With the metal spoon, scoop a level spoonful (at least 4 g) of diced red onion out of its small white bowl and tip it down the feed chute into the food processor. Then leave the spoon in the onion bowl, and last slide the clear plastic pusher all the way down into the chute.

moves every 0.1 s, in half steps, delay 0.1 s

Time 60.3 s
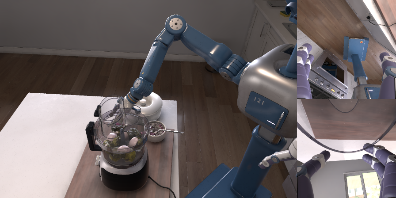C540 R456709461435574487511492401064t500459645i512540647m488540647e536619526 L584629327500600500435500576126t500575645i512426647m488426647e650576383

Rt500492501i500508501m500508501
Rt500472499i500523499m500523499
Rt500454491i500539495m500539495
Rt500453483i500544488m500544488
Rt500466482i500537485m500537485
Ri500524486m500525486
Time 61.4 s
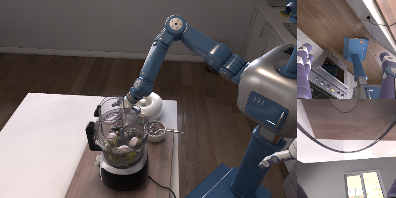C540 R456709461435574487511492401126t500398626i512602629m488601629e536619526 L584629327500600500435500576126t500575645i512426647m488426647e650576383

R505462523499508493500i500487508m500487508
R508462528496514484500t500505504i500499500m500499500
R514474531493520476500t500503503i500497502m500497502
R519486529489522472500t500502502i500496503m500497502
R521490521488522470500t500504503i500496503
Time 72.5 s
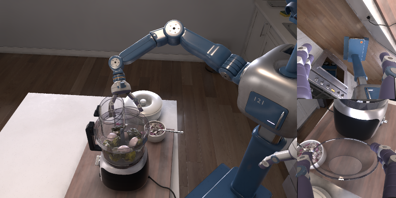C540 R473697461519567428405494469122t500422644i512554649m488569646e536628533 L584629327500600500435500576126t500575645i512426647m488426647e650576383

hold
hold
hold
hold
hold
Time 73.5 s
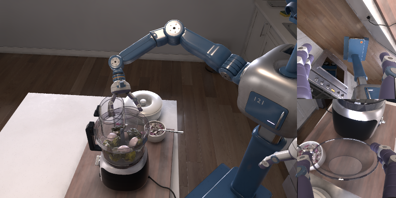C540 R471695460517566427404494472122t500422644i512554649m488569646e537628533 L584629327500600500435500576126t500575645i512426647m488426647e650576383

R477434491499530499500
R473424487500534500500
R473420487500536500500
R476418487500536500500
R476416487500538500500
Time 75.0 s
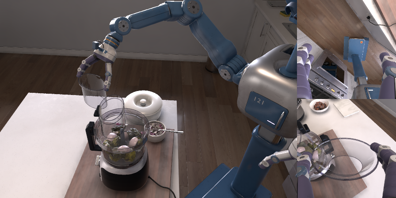C540 R444634442452566442420494560122t500422644i512554649m488569646e548596518 L584629327500600500435500576126t500575645i512426647m488426647e650576383

R502410473500538500500
R510412470499538501500
R519416468499538501500
R526422464500538500500
R537436458500536500500
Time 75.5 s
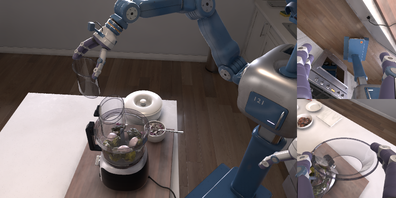C540 R444612433435566461444494583122t500422644i512554649m488569646e556584501 L584629326500600500435500576126t500575645i512426647m488426647e650576383

R547446454499536501500
R557464450499536501500
R566480444500536500500
R570498440500536500500
R569510439497536500500
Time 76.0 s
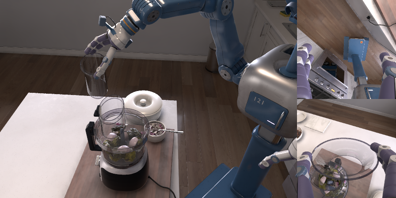C540 R457602419426566483473494596122t500422644i512554649m488569646e568577482 L584629327500600500435500576126t500575645i512426647m488426647e650576383

R560516444497532500500
R549518455500526500500
R536516471500520500500
R524510485500512500500
R513504496500506500500
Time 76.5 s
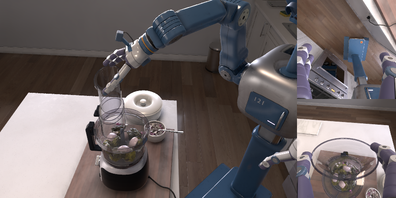C540 R469607407424565501497494600122t500422644i512554649m488569646e577577465 L584629326500600500435500576126t500575645i512426647m488426647e650576383

hold
hold
hold
hold
hold
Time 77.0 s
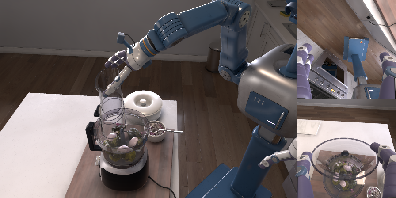C540 R469607406424565503499494600122t500422644i512554649m488569646e578577463 L584629327500600500435500576126t500575645i512426647m488426647e650576383

hold
hold
hold
R503498503
R501502501500502500500
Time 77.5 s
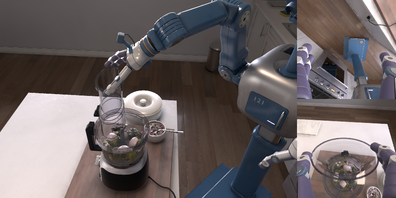C540 R469607406424565503499494600122t500422644i512554649m488569646e578577463 L584629327500600500435500576126t500575645i512426647m488426647e650576383

R503508500
R504510501
R506510503
R504508504
R506508506
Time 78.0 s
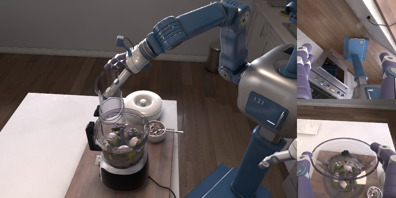C540 R469610406424565504500494600122t500422644i512554649m488569646e577578462 L584629326500600500435500576126t500575645i512426647m488426647e650576383

R506510506
R506506503
hold
R506498503
hold
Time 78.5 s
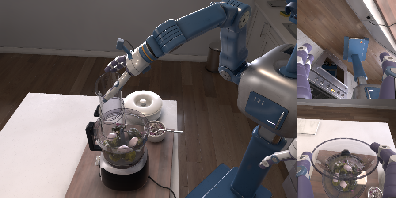C540 R469612406424565504500494600122t500422644i512554649m488569646e577577462 L584629326500600500435500576126t500575645i512426647m488426647e650576383

hold
R504506504
R504516504
R506528503
R506536503
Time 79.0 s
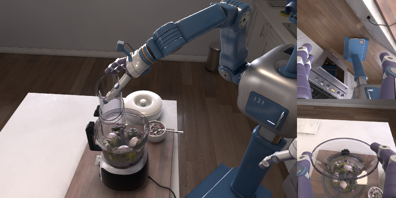C540 R469615406424565504500494600122t500422644i512554649m488569646e578577462 L584629327500600500435500576126t500575645i512426647m488426647e650576383

R506542503
R504546504
R504546504
R504546504
R504540501
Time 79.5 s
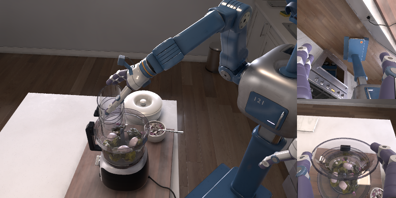C540 R469627406424565504500494600122t500422644i512554649m488569646e578578461 L584629327500600500435500576126t500575645i512426647m488426647e650576383

R506534503
R504524504
R504516504
R504510504
R506504503
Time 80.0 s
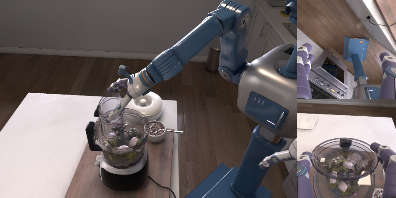C540 R468634406424565504500494600122t500422644i512554649m488569646e577578460 L584629326500600500435500576126t500575645i512426647m488426647e650576383

R506500503
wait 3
Rt500508503m500488503
Rt500503501m500496501
Rt500499499i500501500m500501500
Rt500497498i500504500m500503500
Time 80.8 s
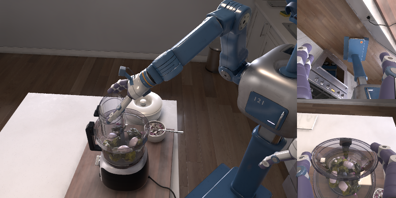C540 R469634406424565503500495600124t500421644i512554649m488570646e577578460 L584629327500600500435500576126t500575645i512426647m488426647e650576383

Rt500495497i500506500m500505500
Rt500485490i500528493m500516493
Rt500483487i500534487m500521488
Rt500490492i500528487m500516489
Rt500498497
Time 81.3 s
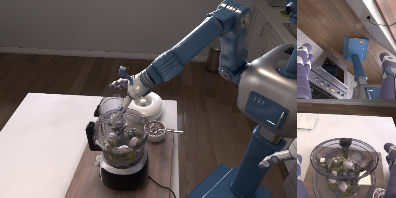C540 R469634406424565504500494600126t500405632i512586639m488590637e577578460 L584629327500600500435500576126t500575645i512426647m488426647e650576383

Ri500507495
Rt500501501
hold
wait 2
R503496503
R503486503
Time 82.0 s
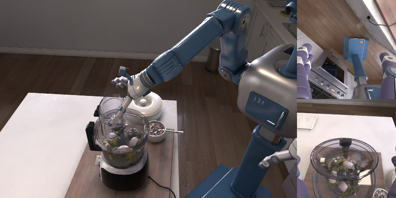C540 R469634406424565504500494600126t500406633i512593634m488592635e577578460 L584629327500600500435500576126t500575645i512426647m488426647e650576383

R506472503
R513452504
R523440503
R540430500
R552428499
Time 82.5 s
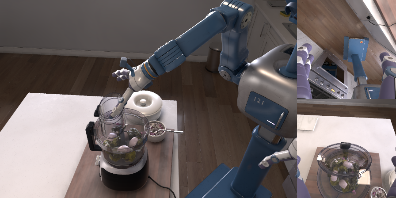C540 R471624406424565504500494600126t500406633i512593634m488592635e579577462 L584629327500600500435500576126t500575645i512426647m488426647e650576383

R552438499
R541454502
R524476502
R508490503
hold
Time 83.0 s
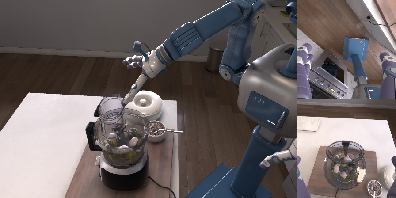C540 R480613405424565504500494600126t500406633i512593634m488592635e588575463 L584629327500600500435500576126t500575645i512426647m488426647e650576383

hold
hold
hold
hold
R506498503
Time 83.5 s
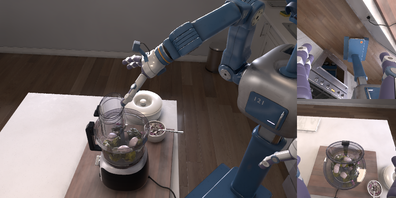C540 R480613405424565504500494600126t500406633i512593634m488592635e588575463 L584629327500600500435500576126t500575645i512426647m488426647e650576383

hold
hold
hold
hold
hold
hold
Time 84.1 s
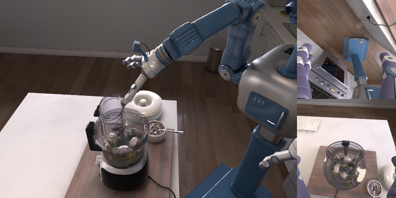C540 R480613405424565504500494600126t500406633i512593634m488592635e588575463 L584629326500600500435500576126t500575645i512426647m488426647e650576383

hold
hold
hold
hold
hold
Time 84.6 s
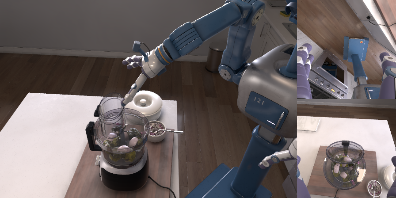C540 R480613405424565504500494600126t500406633i512593634m488592635e588575463 L584629326500600500435500576126t500575645i512426647m488426647e650576383

done
